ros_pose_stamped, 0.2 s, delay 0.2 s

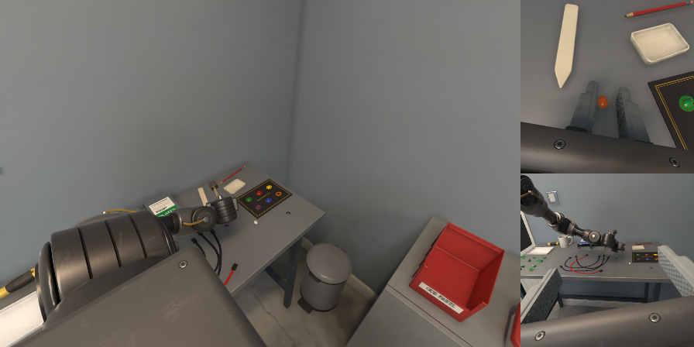R 481 -114 413, -20 98 -7, 97 21 15, 110. L 402 684 35, 31 71 -63, 92 -40 1, 22. Camera 104 67 709, 50 61 -61, 78 -63 0
right_pose: {position: {x: 0.4811, y: -0.1140, z: 0.4127}, orientation: {x: -0.418, y: -0.600, z: -0.470, w: 0.494}}
right_gripper: {position: 0.1100}
left_pose: {position: {x: 0.4016, y: 0.6839, z: 0.0354}, orientation: {x: -0.753, y: -0.498, z: -0.362, w: 0.233}}
left_gripper: {position: 0.0223}

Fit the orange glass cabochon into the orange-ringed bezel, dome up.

right_pose: {position: {x: 0.4817, y: -0.1141, z: 0.4126}, orientation: {x: -0.418, y: -0.600, z: -0.470, w: 0.494}}
left_pose: {position: {x: 0.3996, y: 0.6851, z: 0.0325}, orientation: {x: -0.753, y: -0.498, z: -0.361, w: 0.235}}
